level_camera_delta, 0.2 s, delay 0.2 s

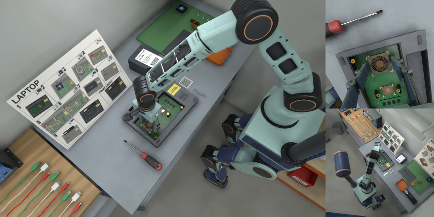R -55 849 353, 0 100 0, -76 0 65, 62. Base. Camera 884, 0 89 45, 100 0 0

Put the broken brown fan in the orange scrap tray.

R500502500500500500487 B500500500
